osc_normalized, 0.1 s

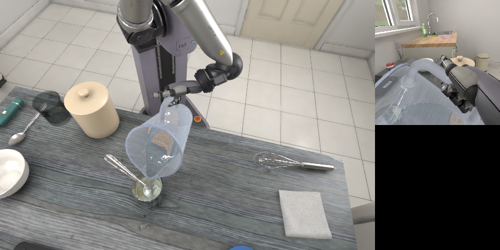R 395 -230 225, 44 -70 -57, -81 -58 8, 0, tips 46 84 66, 19 35 49, 5 37 44, -10 36 42. Camera 678 -364 684, -43 30 -85, 52 85 4

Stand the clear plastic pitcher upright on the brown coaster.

[-0.013, 0.018, -0.033, -0.051, -0.054, 0.000, 1.00, 0.000, 0.000, 0.000, 0.000, 0.000, 0.000, 0.000, 0.000, 0.000, 0.000, 0.000, 0.000]
